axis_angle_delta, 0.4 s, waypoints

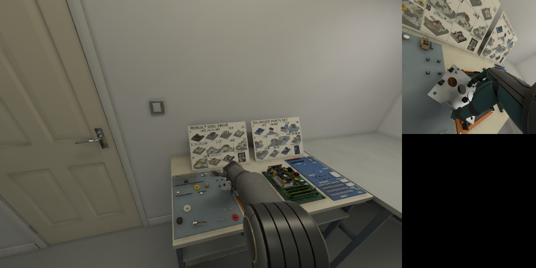R 469 -118 83, -1 1 -100, 68 -74 -1, 42, tips 13 0 105, 12 79 106, 5 30 60. Base. Camera 29 142 629, 87 -16 -46, -18 -98 0

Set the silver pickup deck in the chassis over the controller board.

position: 1.2 -7.0 -0.7; rotation: -0.01 0.00 -1.00 37.3; gripper: 2.7; thumb: 0.1 2.1 0.0; index: 0.1 -2.2 0.0; middle: 0.0 0.0 0.0
base: 0.0 0.0 0.0
